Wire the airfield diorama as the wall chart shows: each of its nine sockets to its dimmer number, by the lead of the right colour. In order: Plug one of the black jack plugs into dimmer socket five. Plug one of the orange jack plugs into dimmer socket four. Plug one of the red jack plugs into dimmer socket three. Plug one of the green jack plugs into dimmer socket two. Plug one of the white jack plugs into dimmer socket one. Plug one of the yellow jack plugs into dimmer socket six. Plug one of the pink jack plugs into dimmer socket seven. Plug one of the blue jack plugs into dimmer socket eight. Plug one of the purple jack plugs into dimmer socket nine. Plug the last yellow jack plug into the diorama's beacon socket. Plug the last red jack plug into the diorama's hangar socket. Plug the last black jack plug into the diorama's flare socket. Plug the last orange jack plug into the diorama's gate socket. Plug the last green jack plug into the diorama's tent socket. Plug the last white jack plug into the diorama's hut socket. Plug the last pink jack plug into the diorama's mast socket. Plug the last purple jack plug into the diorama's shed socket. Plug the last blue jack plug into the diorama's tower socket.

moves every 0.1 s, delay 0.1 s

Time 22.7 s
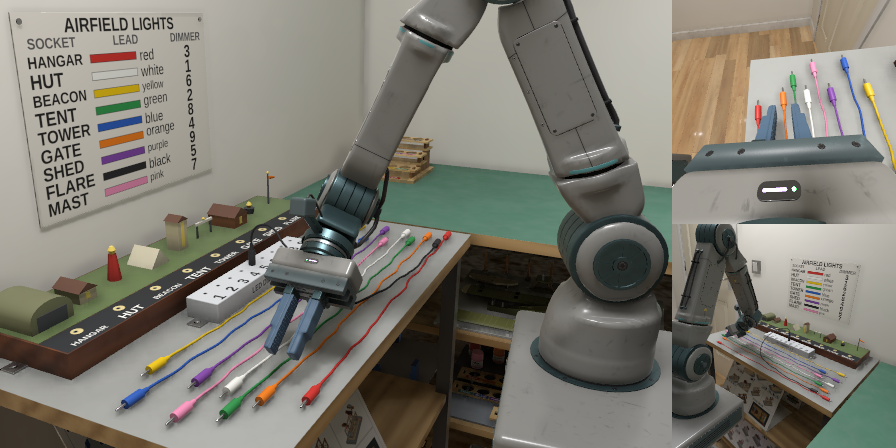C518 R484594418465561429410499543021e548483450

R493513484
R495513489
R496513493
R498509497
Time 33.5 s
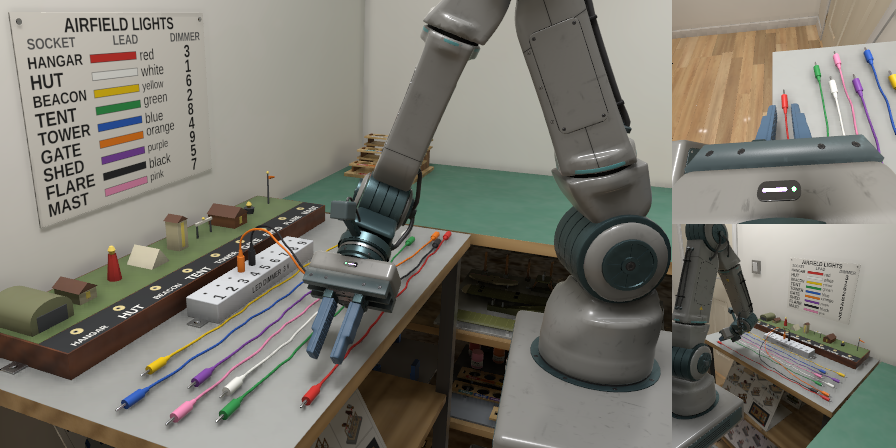C518 R497595416467561428409499541020e553481445

R494514489
R496513492500500500500
R499509497
R500505499
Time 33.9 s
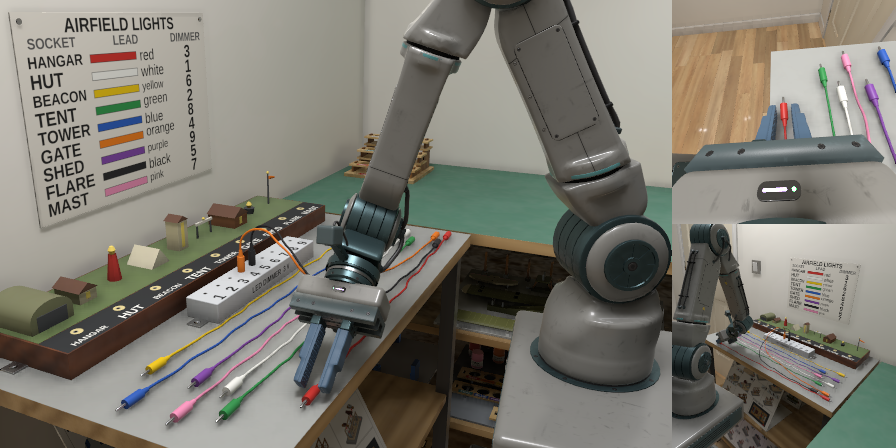C518 R494601411468562428409500541020e546484443

R500502500
hold
hold
R500501500500500500480
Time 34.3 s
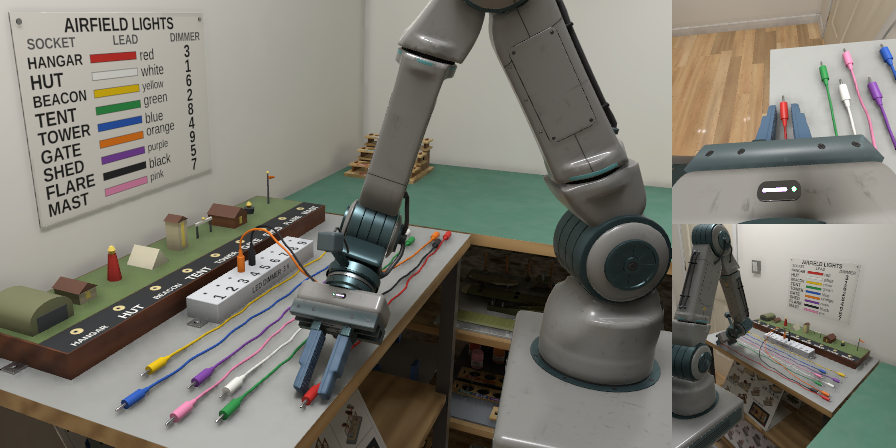C518 R494602411468561428409500541020e545485443

hold
hold
hold
R500493504502500499500
R500479510504501498500
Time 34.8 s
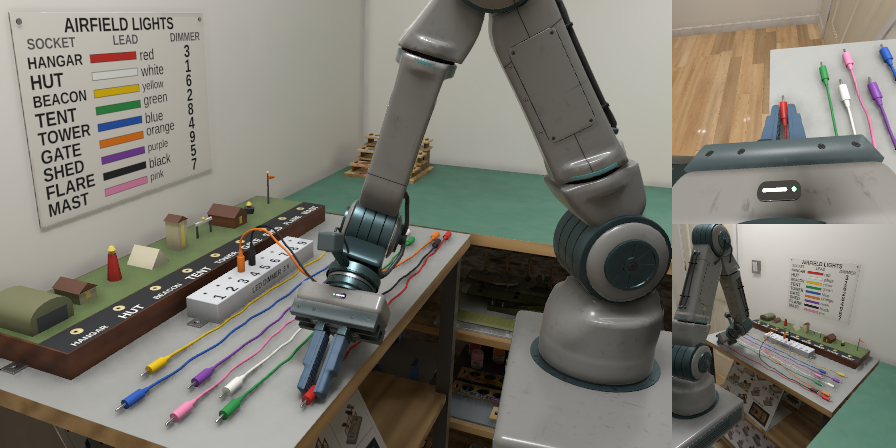C518 R494602411468561428409500541010e545485443

R496468517508503496500
R489465525515504493500
R479469532520506490500
R471474537522507489500
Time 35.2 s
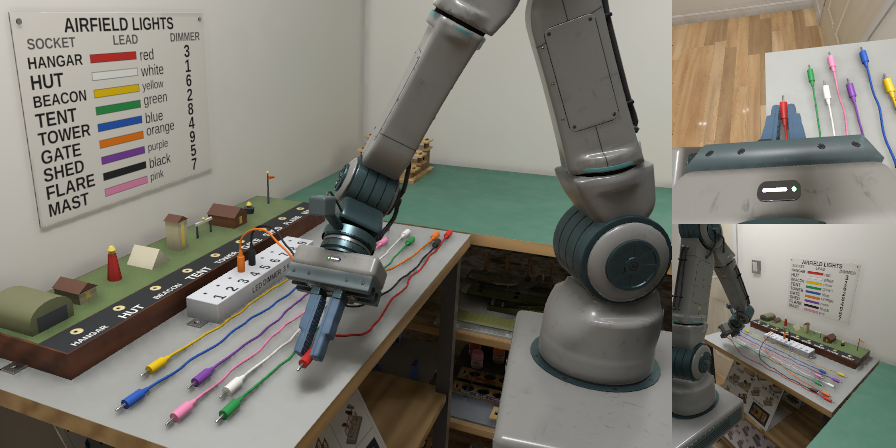C518 R492591417469571437410500544010e560478443

R466480539522508488500
R464483539522508487500
R464483538522508486500e474508485
R464484538521507486500
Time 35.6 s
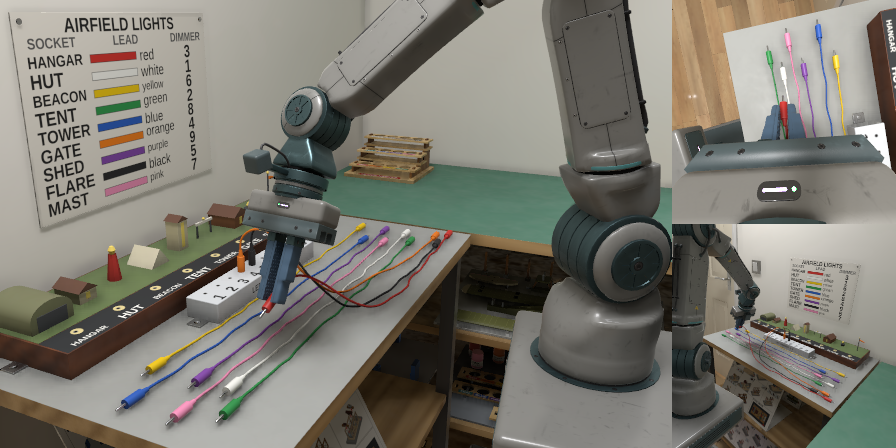C518 R479582433478591465415500553010e563478441

R464485537521507485500
R464486538521507485500
R464486537520507484500
R464486537519507483500
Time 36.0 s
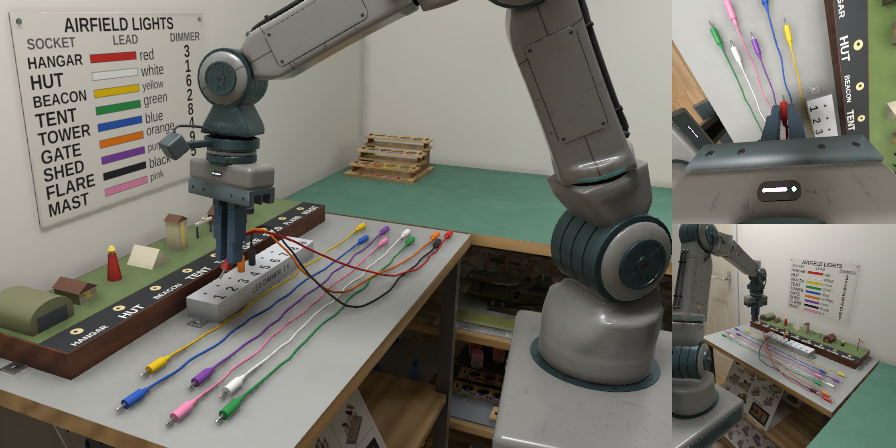C518 R464574449496600496421500562010e546484434

R467488540519507483500
R474491543519507483500
R487497545518507482500
R501505546517507481500
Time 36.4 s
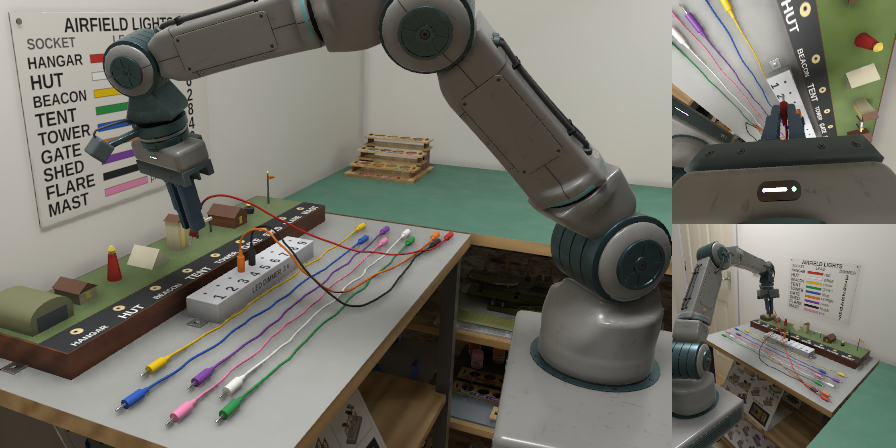C518 R450568466521595523428499570010e523501431

R510517541515507483500
R512531529511505486500
R511539515507503491500
R511538503
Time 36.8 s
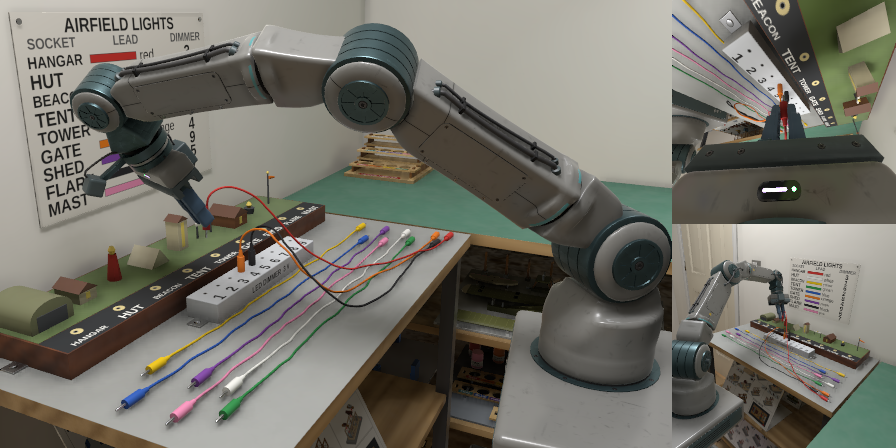C518 R452574482544581538435500576010e510517434

R514528496
R516515492
R514506493500500500500
hold
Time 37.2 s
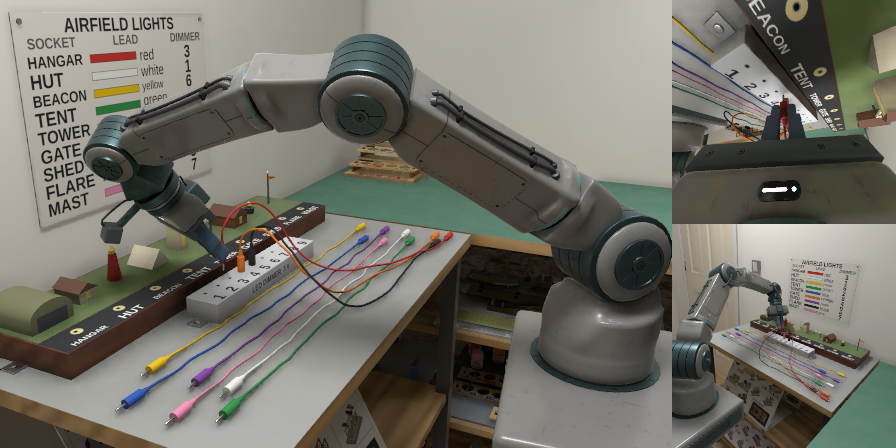C518 R458587482547578540436499577010e510517430

hold
hold
hold
hold
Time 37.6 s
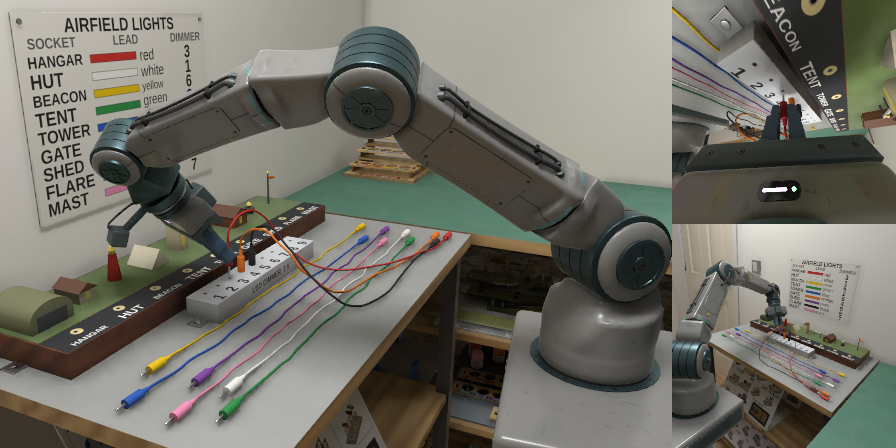C518 R459587481548578540436500577010e511516429

hold
hold
R500501500
R501503500
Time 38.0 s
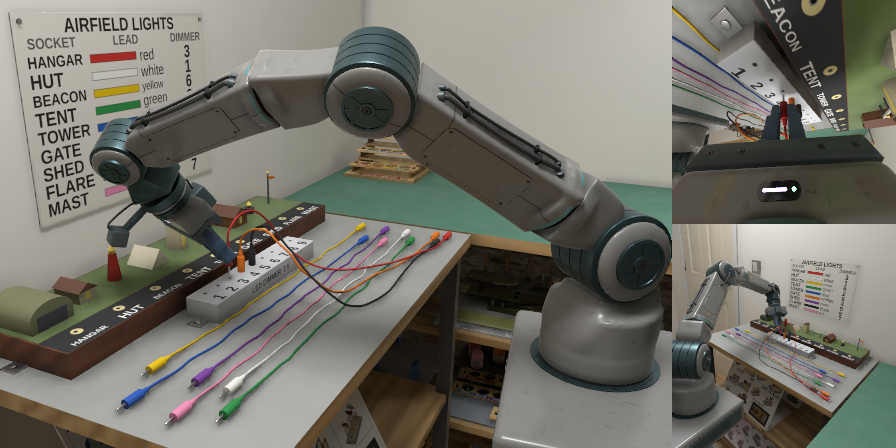C518 R459587481548578540436500577010e511516429

R501505500
R500506500
R500506500
R500506501
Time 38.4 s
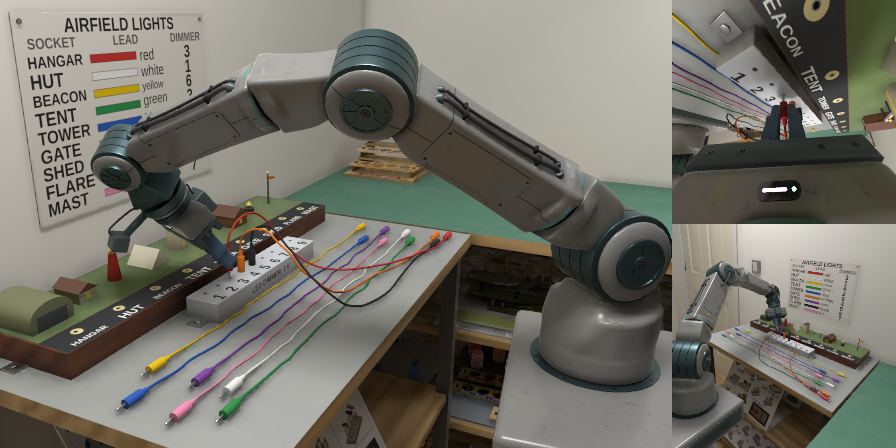C518 R459589481548578540436500577010e511517429

R500506500
R500507500
R500508500
R500508500
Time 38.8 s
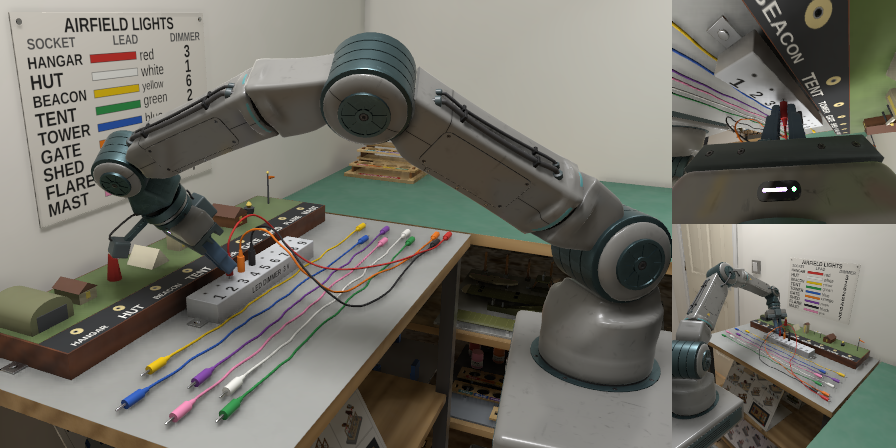C518 R459591481548578540436500577010e510518429

R500509500
R500511500
R500512500
R500511500
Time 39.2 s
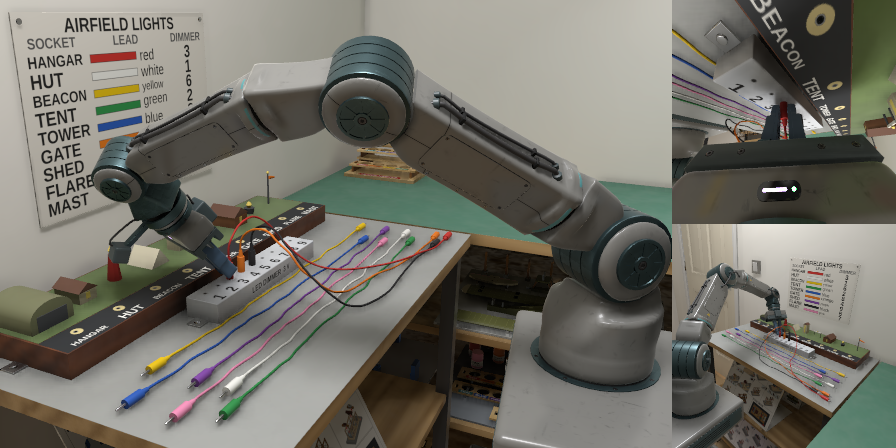C518 R459593481548578541436499577010e509519429

R500514500
R499501500500500500500
R500498500499500501500
hold
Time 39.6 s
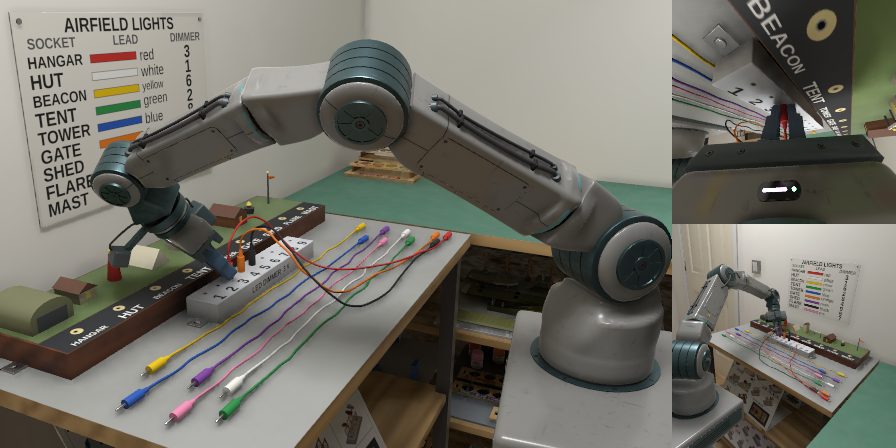C518 R459594481549577541436500577010e509520428

hold
hold
hold
hold
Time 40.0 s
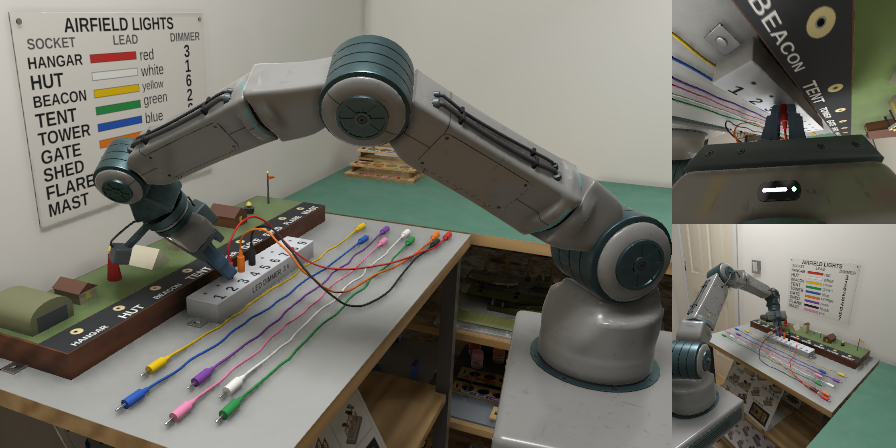C518 R459594481547578540436499577010e510518429

hold
R500500500500500500500
hold
hold
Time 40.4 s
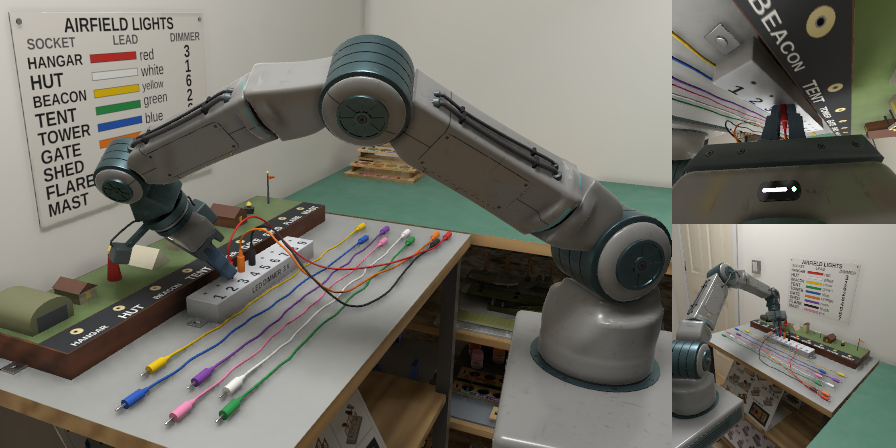C518 R459593481547579540436499577010e510518429

hold
R500500500500500500510
hold
hold
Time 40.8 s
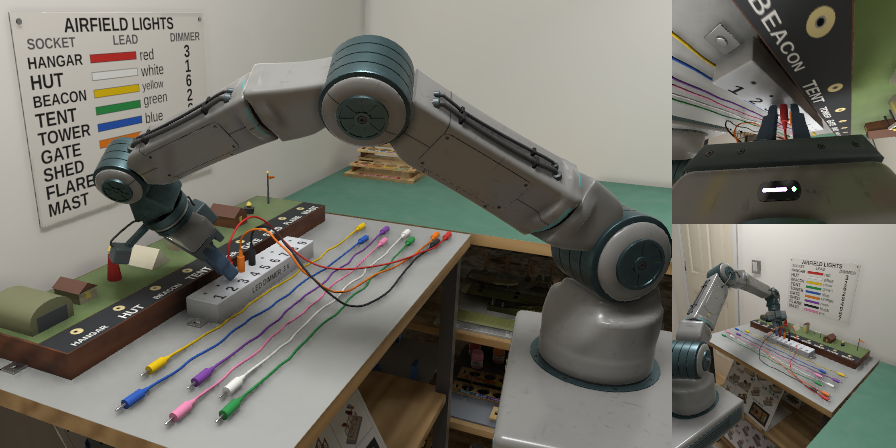C518 R459593481547579540436499577020e510518429

hold
R500499500
R497487496
R492471492500499500500
R491461486495497506500
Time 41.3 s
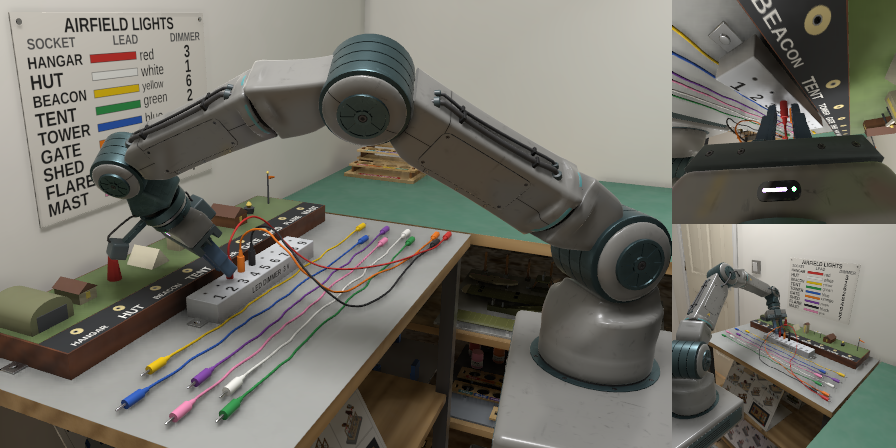C518 R458590480547579540436500577020e510518429

R492461480489496512500
R499467472485494517500
R504477464483493518500
R510487459482493518500
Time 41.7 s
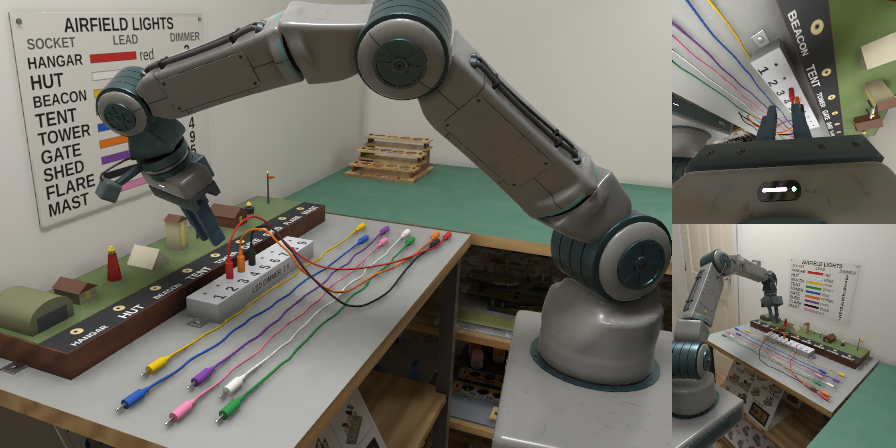C518 R456575470529591529431499572020e519506429

R513494458481493518500
R514500458480493518500
R514502457480493517500
R514504458480494516500
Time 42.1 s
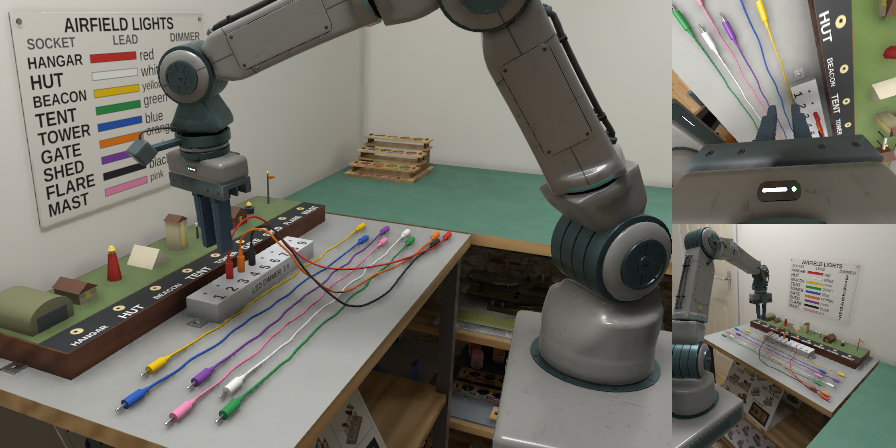C518 R462574452502600504424499564020e539489431

R514505458479494516500
R515507459478493516500
R514510460478493515500
R514515461478493514500
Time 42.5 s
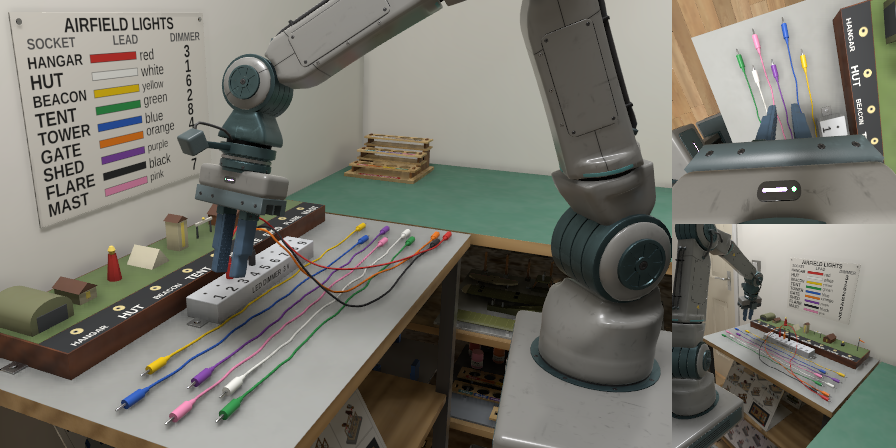C518 R468576435481594473418499557020e555480437

R513519463477493513500
R512523467477493513500
R510527471477493513500
R508527476481494511500
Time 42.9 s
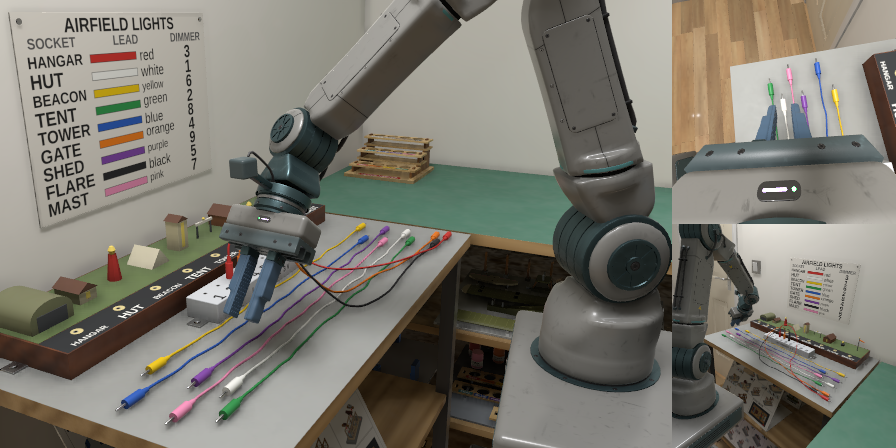C518 R473585419469576443412500548020e556480442

R506524481486496508500
R504516488492498504500
R502507495
hold
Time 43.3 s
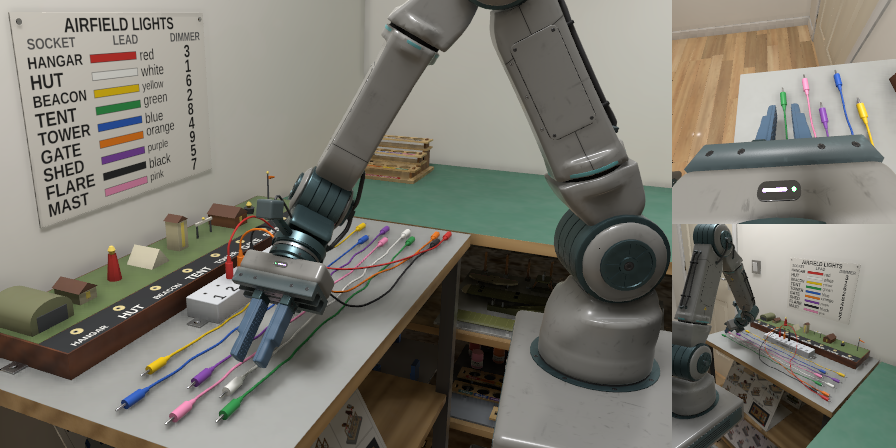C518 R476593413465562430410499544020e546484445

hold
hold
R495504491499499500500
R491509482
R490514480
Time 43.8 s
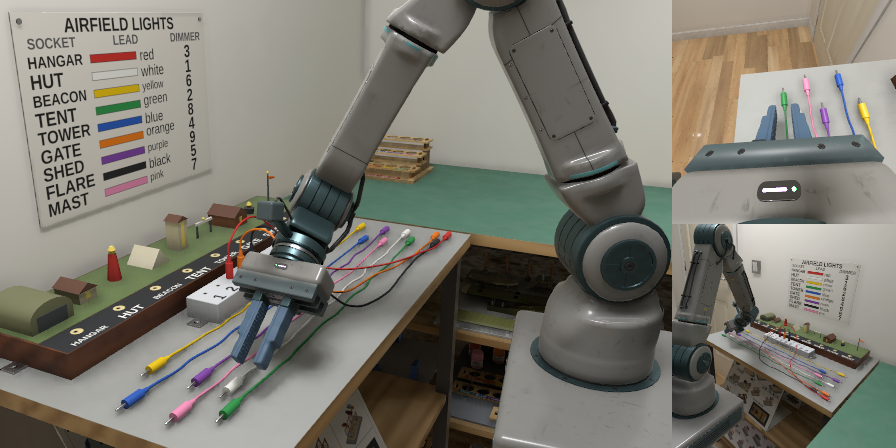C518 R475594411465562429410499543020e544485445

R492514484
R495514489
R497513493
R499509497
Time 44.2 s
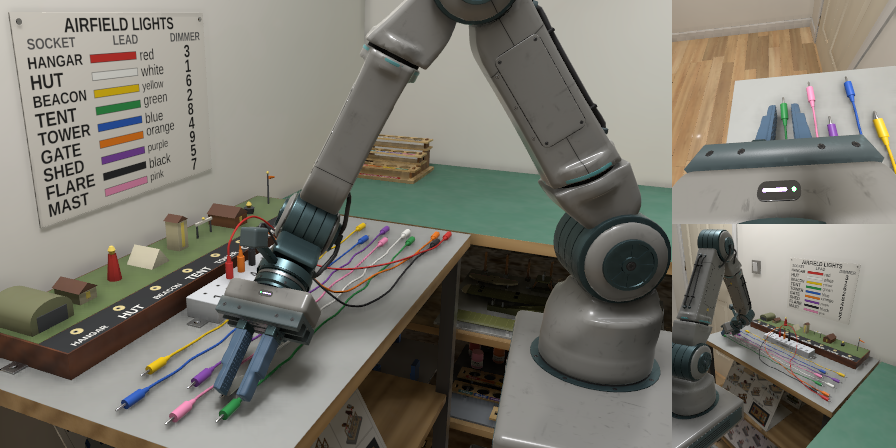C518 R472600404466562429410500543020e538489443

R499505499
R500503500
hold
hold
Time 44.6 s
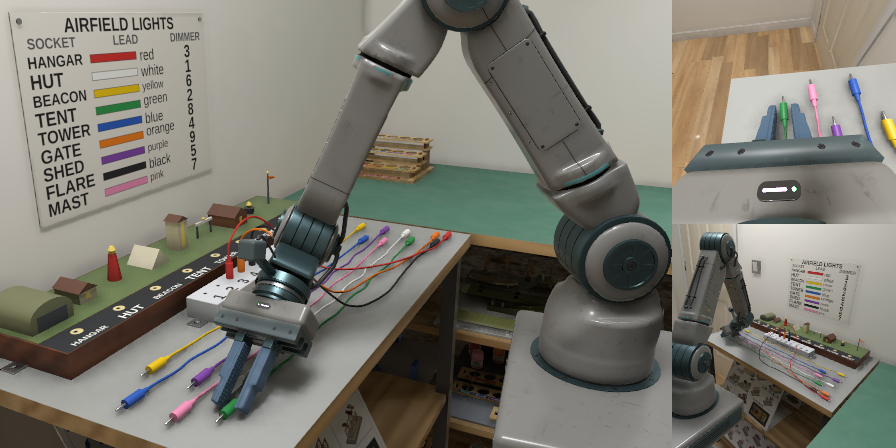C518 R471602403466561429410500543020e536490442

R500501500500499500480
Re499501496
hold
hold
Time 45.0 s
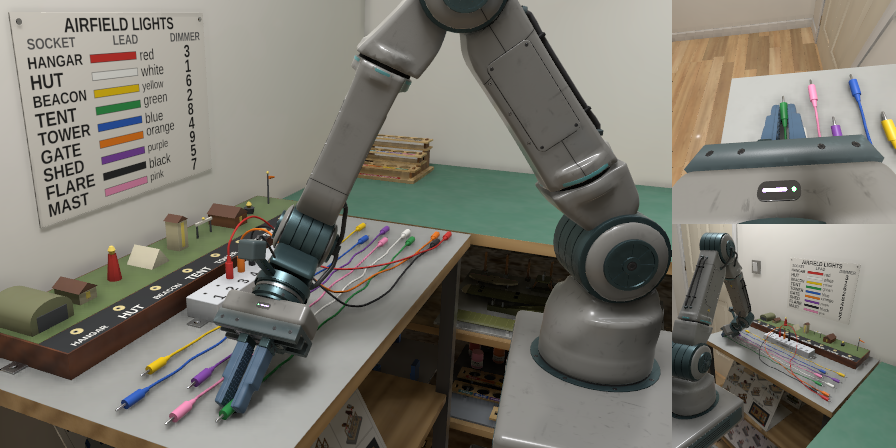C518 R471602403466561428409500542010e535490442

R500493504501501499500
R501479510504502498500
R499468518509503495500
R495465526515504492500
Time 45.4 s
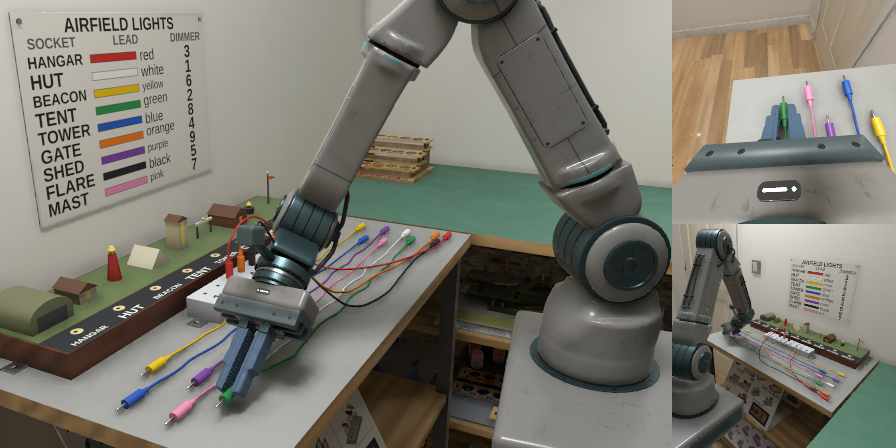C518 R471597406466565431410500544010e539488442

R488468533520505489500
R483474538522506488500
R479480540522507487500
R477482541522508487500
